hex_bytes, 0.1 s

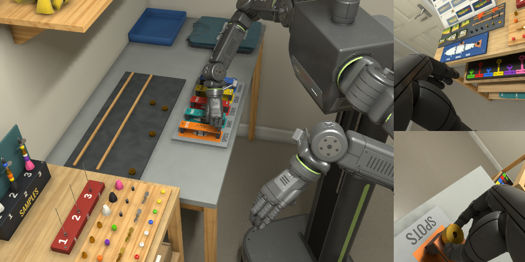R 57 1077 1219, 0 100 1, 0 1 -100, 9, tips 12 24 104, 13 55 104, 5 36 59, -8 33 53, -17 33 48. L 147 757 581, 0 100 0, 91 0 41, 81, tips 13 10 103, 18 -89 104, 3 -90 105, -11 -90 102, -24 -88 86. Base. Camera 1963, -1 67 74, 100 2 0

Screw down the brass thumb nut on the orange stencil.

80780B7FF7FF8169FFFFF8008008008008008008008017EC8017FF7F37FE8017F37FC7FE801800800800000800800800800800800800800800800800800800800800800800800
